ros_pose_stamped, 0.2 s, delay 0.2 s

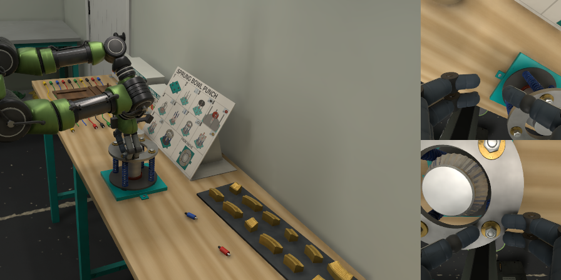R 541 -67 131, 0 0 -100, 11 -99 0, 25, tips 0 -21 129, 12 20 131, -12 20 131. L 619 125 164, 0 0 -100, 41 -91 0, 24, tips 0 21 129, 12 -20 131, -12 -19 130. Base. Camera 148 -1189 783, 47 77 -44, 87 -48 9
right_pose: {position: {x: 0.5407, y: -0.0672, z: 0.1314}, orientation: {x: 0.999, y: 0.053, z: 0.001, w: 0.002}}
right_gripper: {position: 0.0246}
right_thumb: {thumb_x: 0.0000, thumb_y: -0.0214, thumb_z: 0.1293}
right_index: {index_x: 0.0115, index_y: 0.0201, index_z: 0.1305}
right_middle: {middle_x: -0.0115, middle_y: 0.0204, middle_z: 0.1308}
left_pose: {position: {x: 0.6187, y: 0.1248, z: 0.1636}, orientation: {x: -0.978, y: -0.209, z: -0.001, w: 0.001}}
left_gripper: {position: 0.0242}
left_thumb: {thumb_x: 0.0000, thumb_y: 0.0215, thumb_z: 0.1292}
left_index: {index_x: 0.0115, index_y: -0.0203, index_z: 0.1306}
left_middle: {middle_x: -0.0115, middle_y: -0.0194, middle_z: 0.1303}
base: {forward: 0.0000, left: 0.0000, turn_left: 0.000}

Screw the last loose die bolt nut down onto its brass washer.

right_pose: {position: {x: 0.5415, y: -0.0642, z: 0.1316}, orientation: {x: 0.957, y: 0.290, z: 0.001, w: 0.001}}
right_thumb: {thumb_x: 0.0000, thumb_y: -0.0217, thumb_z: 0.1294}
right_index: {index_x: 0.0115, index_y: 0.0202, index_z: 0.1305}
right_middle: {middle_x: -0.0115, middle_y: 0.0204, middle_z: 0.1307}
left_pose: {position: {x: 0.6186, y: 0.1251, z: 0.1636}, orientation: {x: -0.978, y: -0.209, z: 0.000, w: 0.001}}
left_gripper: {position: 0.0244}
left_thumb: {thumb_x: 0.0000, thumb_y: 0.0214, thumb_z: 0.1293}
left_index: {index_x: 0.0115, index_y: -0.0204, index_z: 0.1305}
left_middle: {middle_x: -0.0115, middle_y: -0.0197, middle_z: 0.1304}
base: {forward: 0.0000, left: 0.0001, turn_left: 0.000}
